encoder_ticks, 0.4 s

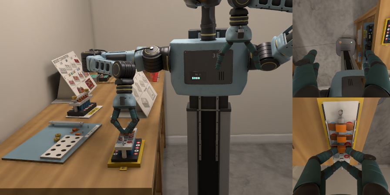R joints 62 90 -61 139 -101 78 134, 386 -293 967, 29 3 -96, -11 99 0, 15, tips 19 -15 131, 19 16 131, -19 7 127, -19 -7 128. L joints 136 40 -92 116 -46 99 -11, 308 102 1187, 0 0 -100, 0 -100 0, 112, tips 19 66 131, 19 -66 131, -19 -66 131, -19 66 131. Torso joints 687. Base. Camera 1398 18 1390, -94 -21 -28, -20 98 -5
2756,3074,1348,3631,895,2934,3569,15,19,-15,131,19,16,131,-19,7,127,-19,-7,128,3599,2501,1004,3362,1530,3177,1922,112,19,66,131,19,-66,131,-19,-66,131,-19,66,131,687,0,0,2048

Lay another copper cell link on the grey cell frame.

2755,3071,1348,3630,895,2932,3569,1,19,-9,130,19,6,128,-19,9,128,-19,-9,128,3599,2501,1004,3362,1530,3176,1922,112,19,66,131,19,-66,131,-19,-66,131,-19,66,131,687,0,0,2048
